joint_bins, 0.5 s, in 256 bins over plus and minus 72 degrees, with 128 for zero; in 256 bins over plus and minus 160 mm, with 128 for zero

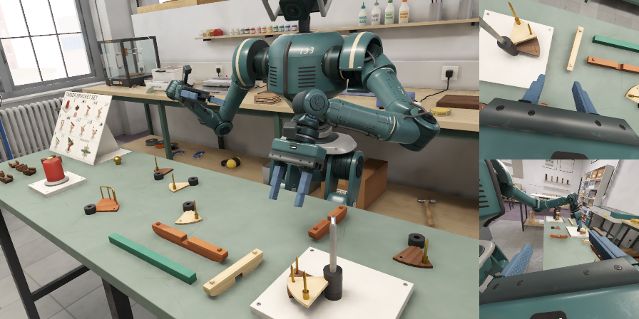R joints -2 33 25 129 -60 83 -67, 324 -194 275, 17 98 -7, 92 -13 36, 110. L joints 52 42 -41 97 -133 87 34, 583 266 144, 50 -1 -87, -3 -100 0, 54. Torso joints 460. Base. Camera 1159 649 498, -70 -62 -35, -63 77 -8

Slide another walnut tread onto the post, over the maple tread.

128 128 128 128 128 128 128 255 127 119 119 139 134 124 112 125 128 128 128 128
